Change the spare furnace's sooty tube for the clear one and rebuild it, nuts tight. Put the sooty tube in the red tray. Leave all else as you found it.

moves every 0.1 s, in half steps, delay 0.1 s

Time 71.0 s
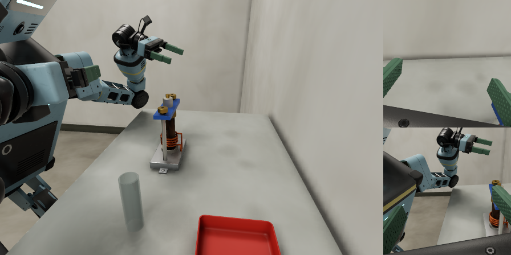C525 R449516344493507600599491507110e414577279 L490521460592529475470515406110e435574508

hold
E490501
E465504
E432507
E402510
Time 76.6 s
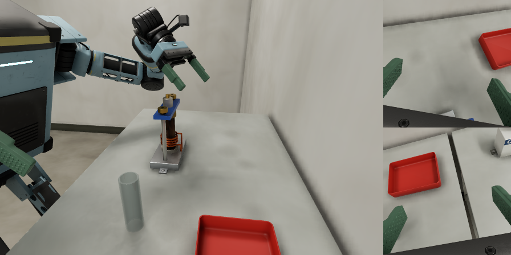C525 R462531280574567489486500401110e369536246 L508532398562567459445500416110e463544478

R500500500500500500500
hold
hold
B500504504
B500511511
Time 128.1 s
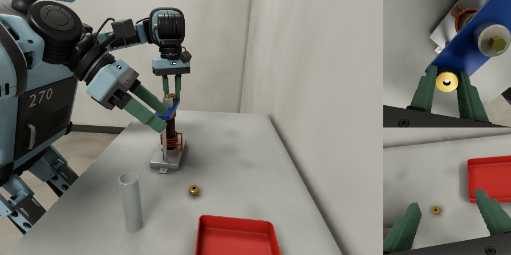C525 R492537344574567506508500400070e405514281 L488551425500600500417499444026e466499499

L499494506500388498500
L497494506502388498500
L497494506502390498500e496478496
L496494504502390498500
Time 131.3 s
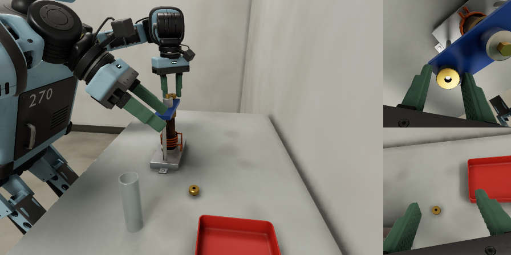C525 R492537344574567506508500400070e405514281 L488550426500600500406500465038e466500499

L500500500500610502500
L500500500500608502500e502506498
L500502498500610502500
L500500500500610502500
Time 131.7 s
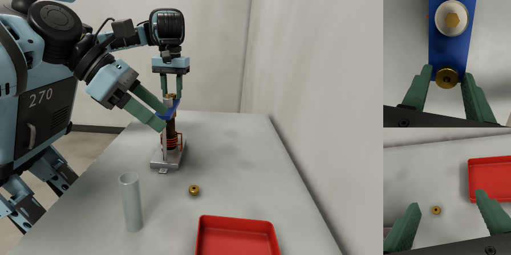C525 R492537344574567506508500400070e405514281 L488550426500600500406500535038e466502499

L500500500502610502500
L500500500502610502500
L500502498500610502500e500504502
L500502500500610502500
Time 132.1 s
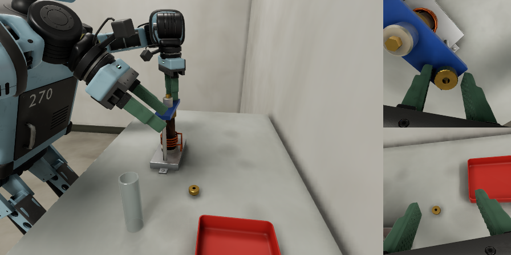C525 R492537344574567506508500400070e405514281 L488550426500600500463500593038e467505499

L500500500500608502500
L500500500500608502500
L500500500500610500500
L498500500502602500500
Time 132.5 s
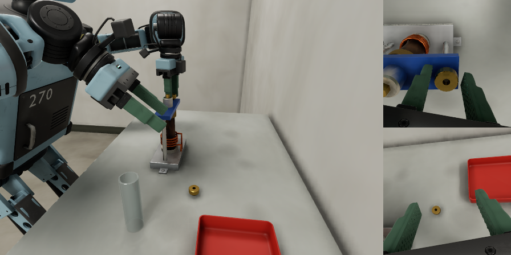C525 R492537344574567506508500400070e405515281 L488551426500600500552500585038e467507499

L500500500502564500500
L500500500500522500500
hold
L500500500500500500462
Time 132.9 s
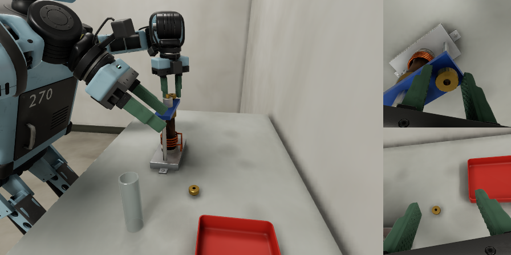C525 R492537344574567506508500400070e405515281 L488551426501600500581500559038e467508499

hold
hold
hold
L500500500500492500500
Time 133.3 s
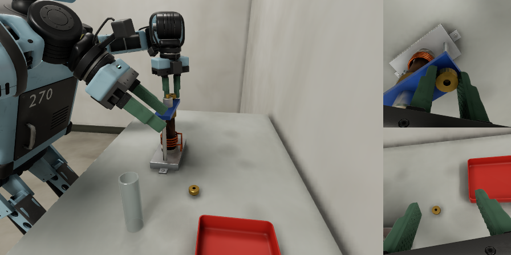C525 R492537344574567506508500400070e405515281 L488551426500600500581500559027e467508499

L500500500500454500500e498492502
L500500500500412500500
L500498500500392498500
L500498500500390498500
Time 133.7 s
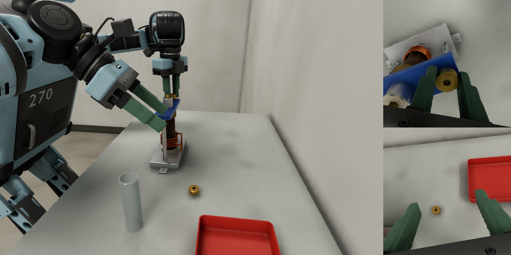C525 R492537344574567506508500400070e405514281 L488551426500600500557500582027e467506499

L500498502500390498500
L502498502500390496500e496484504
L502498502500390496500
L502498504500388498500
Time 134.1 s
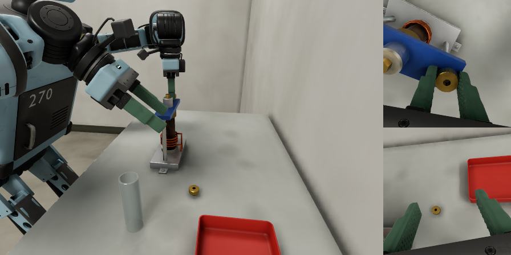C525 R492537344574567506508500400070e405514281 L488551426500600500478500598027e467505499

L500498504500388498500
L500496504500390498500
L500496504500390498500e496486504
L501496506500388496500
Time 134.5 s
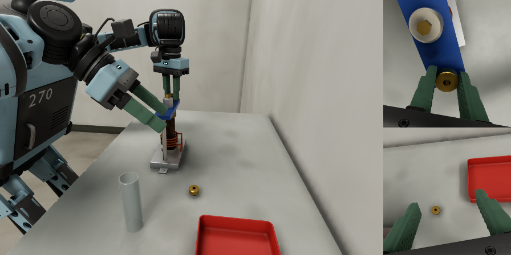C525 R492537344574567506508500400070e405514281 L488551425499600500408499540027e467502499

L501496506500388496500
L499496506500390498500
L499496506500390498500e496480500
L499496506502390498500
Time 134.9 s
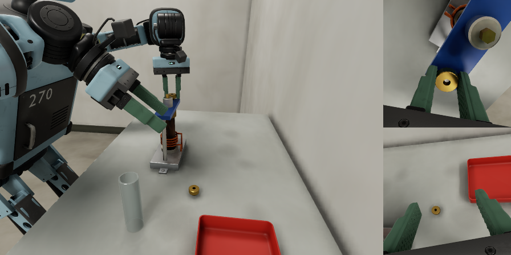C525 R492537344574567506508500400070e405514281 L488551425500600499405499468027e466501499

L499496506502390498500
L497496506502388498500
L497494506500388498500
L496494504500390498500e494476501
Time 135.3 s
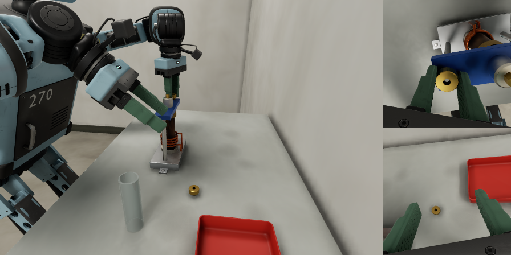C525 R492537344574567506508500400070e405515281 L488550425500600499460499408027e465498499

L498494504502390498500
L498494504502390498500
L498494504500390498500
L499494506500390498500
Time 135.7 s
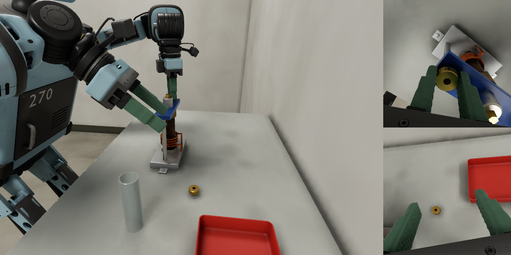C525 R492537344574567506508500400070e405515281 L488550425500600499540499408026e464494499

L499494506500390500500
L499494506500396500500
L498494504500434498500e494480499
L498494504502476500500
